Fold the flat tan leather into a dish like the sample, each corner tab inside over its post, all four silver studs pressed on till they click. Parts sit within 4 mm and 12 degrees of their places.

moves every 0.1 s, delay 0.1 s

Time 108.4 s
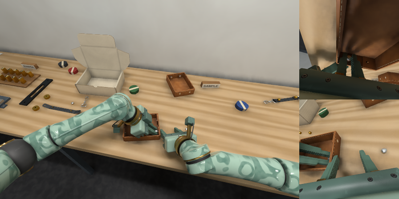C548 R520634323475563574597513521054e604593265 L507633323558582503494501600012e416591282 E500548

L503502500
L501503500
L500504499
hold
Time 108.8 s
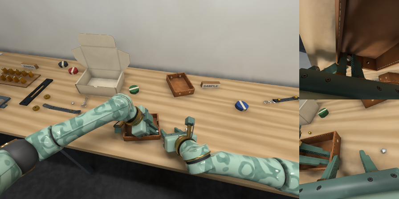C548 R520634324475563574597513521054e604593265 L508633323558581503494500600012e416592282 E500548

hold
L499505499
hold
hold
L500500500500500500500
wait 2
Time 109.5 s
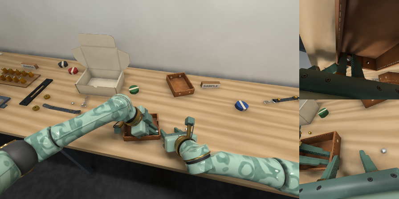C548 R520634323475563574597513521054e604593265 L508633323559581503494500600012e416592281 E500548

hold
L500500500
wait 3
L500500500500500500510
L500500500500500500504
hold
L500499499
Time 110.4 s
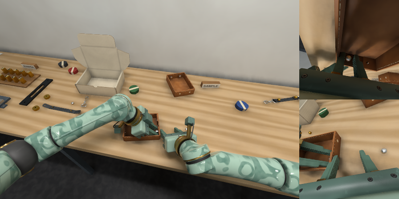C548 R520634323475563574597513521054e604593265 L508633323559581503494500600016e416592281 E500548

hold
L498501499500500501500
L496502499
R501499500 L492500499500500501500
